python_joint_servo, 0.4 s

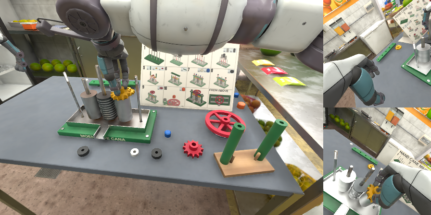R joints 143 10 -85 104 69 -93 89, 679 208 174, -1 0 -100, 100 7 -1, 24, tips 21 36 152, 34 80 154, 8 81 154. L joints -18 92 79 98 97 -75 -5, 673 602 214, 1 0 -100, -97 26 -1, 62, tips 21 -17 153, 34 -99 155, 9 -99 154. Torso joints 235. Base. Head 7 36. Camera 278 11 396, 80 11 -59, 13 -99 0
right.servo_j([2.488, 0.182, -1.490, 1.822, 1.199, -1.624, 1.550])
right.gripper.move(0.024)
right.move_thumb(0.021, 0.036, 0.152)
right.move_index(0.034, 0.080, 0.154)
right.move_middle(0.008, 0.081, 0.154)
left.servo_j([-0.313, 1.606, 1.378, 1.702, 1.691, -1.306, -0.080])
left.gripper.move(0.062)
left.move_thumb(0.021, -0.017, 0.153)
left.move_index(0.034, -0.099, 0.155)
left.move_middle(0.009, -0.099, 0.154)
torso.move(0.235)
base.move(0.000, 0.000, 0.000)
head.move(0.131, 0.628)

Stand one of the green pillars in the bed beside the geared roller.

right.gripper.move(0.030)
right.move_thumb(0.022, 0.032, 0.153)
right.move_index(0.034, 0.083, 0.155)
right.move_middle(0.009, 0.083, 0.154)
left.move_index(0.034, -0.099, 0.154)
left.move_middle(0.009, -0.100, 0.154)
head.move(0.134, 0.628)
